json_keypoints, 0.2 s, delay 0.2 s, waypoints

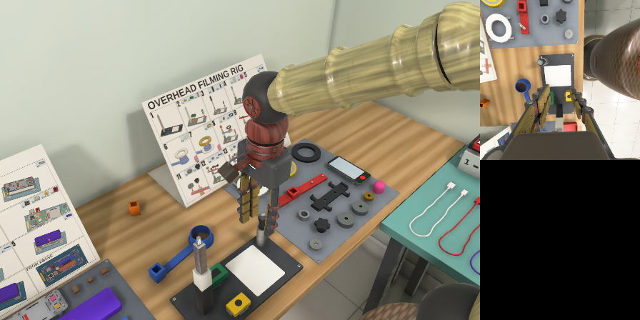R 409 46 190, 1 2 -100, -100 1 -1, 45. Base. Camera 32 440 795, 57 -52 -64, -67 -74 0
{"arm": {"points": [408.3, 43.4, 309.5, 441.6, 45.8, 189.7, 376.6, 46.5, 189.3]}, "base": [0.0, 0.0, 0.000]}

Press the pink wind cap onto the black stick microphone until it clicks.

{"arm": {"points": [404.9, -14.3, 307.0, 437.3, -14.1, 186.9, 372.3, -13.5, 187.0]}, "base": [-0.6, 0.1, 0.000]}
